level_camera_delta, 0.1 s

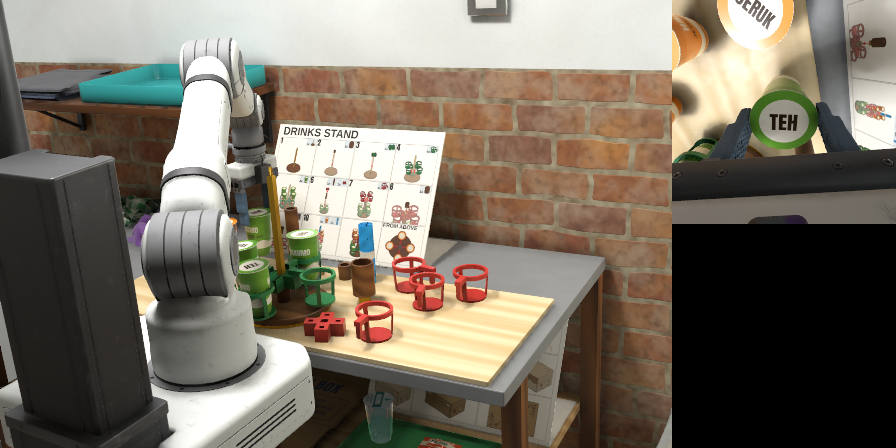R -215 583 1810, 0 100 0, 63 0 78, 63. Camera 714, -3 32 95, 100 8 0

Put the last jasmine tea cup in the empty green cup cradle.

R509437495500500500497
